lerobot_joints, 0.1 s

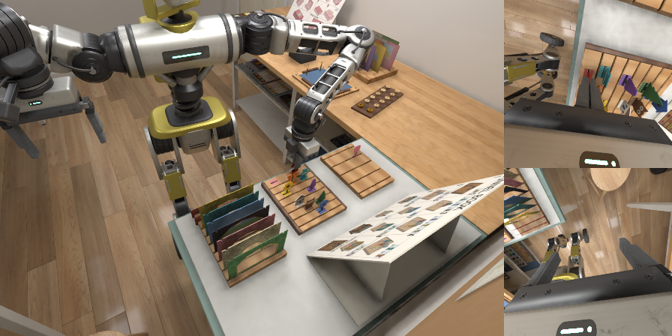R joints -6 119 29 126 -54 89 -135, 298 -285 340, 0 0 -100, 0 -100 0, 110. L joints 79 72 -104 132 71 -74 -20, 298 265 71, 0 0 -100, 99 13 0, 1. Torso joints 437. Base. Camera 795 -110 700, -62 27 -73, 38 92 2
{"right_j1.pos": -5.7, "right_j2.pos": 118.9, "right_j3.pos": 29.0, "right_j4.pos": 126.2, "right_j5.pos": -54.1, "right_j6.pos": 89.1, "right_j7.pos": -135.0, "right_grip.pos": 100, "left_j1.pos": 79.0, "left_j2.pos": 72.5, "left_j3.pos": -104.4, "left_j4.pos": 131.8, "left_j5.pos": 70.5, "left_j6.pos": -74.2, "left_j7.pos": -20.1, "left_grip.pos": 1, "t1.pos": 437.2, "forward.pos": 0.0, "left.pos": 0.0, "turn_left.pos": 0.0}

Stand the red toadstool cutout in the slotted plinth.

{"right_j1.pos": -5.7, "right_j2.pos": 118.9, "right_j3.pos": 29.0, "right_j4.pos": 126.2, "right_j5.pos": -54.1, "right_j6.pos": 89.1, "right_j7.pos": -135.0, "right_grip.pos": 100, "left_j1.pos": 78.8, "left_j2.pos": 72.5, "left_j3.pos": -104.4, "left_j4.pos": 131.7, "left_j5.pos": 70.4, "left_j6.pos": -73.9, "left_j7.pos": -20.2, "left_grip.pos": 0, "t1.pos": 437.1, "forward.pos": -0.2, "left.pos": 0.0, "turn_left.pos": 0.0}
